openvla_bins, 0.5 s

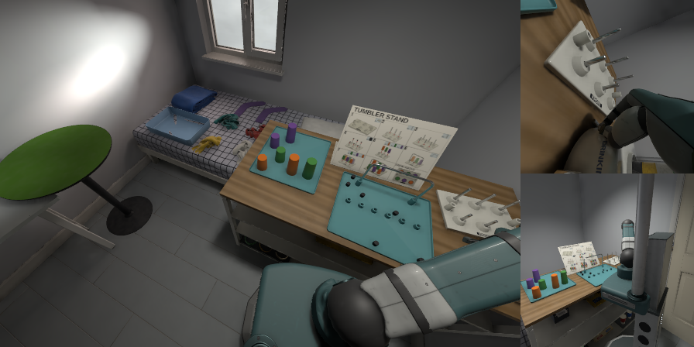R 873 279 695, 42 73 53, 69 -64 33, 0, tips 19 46 119, 17 52 124, 7 45 64. Base. Camera 769, 0 -61 -80

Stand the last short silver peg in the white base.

131 132 126 128 130 128 0 129 132 128 128 122 126 128 128 128 128 128 128
